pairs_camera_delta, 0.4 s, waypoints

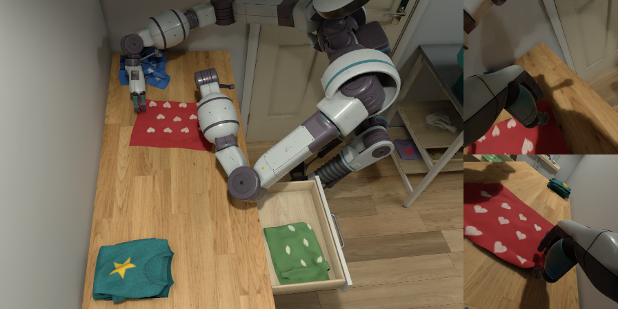R -395 -229 1647, -5 61 79, 8 80 -60, 43, tips 22 26 153, 30 90 154, 6 90 154. L -97 -242 1677, -5 61 79, 9 79 -61, 43, tips 21 -26 153, 30 -90 155, 6 -90 154. Base. Camera 2019, 5 -61 -79

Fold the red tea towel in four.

R: position x=+7 y=-28 z=-28 rotation rx=+0.0 ry=-0.1 rz=+0.1 grip=+13 thumb thumb_x=+0 thumb_y=-6 thumb_z=+0 index index_x=+0 index_y=+6 index_z=+0 middle middle_x=+0 middle_y=+6 middle_z=+0 | L: position x=+2 y=-17 z=-38 rotation rx=+0.4 ry=-0.2 rz=-0.1 grip=+13 thumb thumb_x=+0 thumb_y=+7 thumb_z=+0 index index_x=+0 index_y=-6 index_z=+0 middle middle_x=+0 middle_y=-7 middle_z=+0 | base forward=+0 left=+0 turn_left=+0.0
